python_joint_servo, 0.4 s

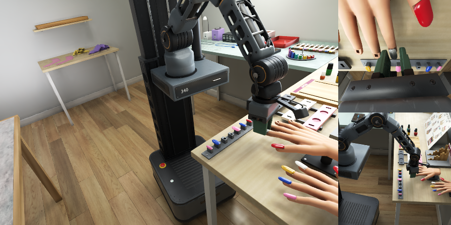R joints -4 44 97 0 39 -18, 542 33 866, 0 0 -100, 37 -93 0, 23. Torso joints 531. Base. Camera 913 -390 1271, -81 28 -51, 41 90 -15
arm.servo_j([-0.067, 0.772, 1.693, 0.008, 0.677, -0.320])
arm.gripper.move(0.023)
torso.move(0.531)
base.move(0.000, 0.000, 0.000)

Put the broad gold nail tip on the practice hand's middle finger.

arm.servo_j([-0.085, 0.703, 1.747, 0.006, 0.690, -0.283])
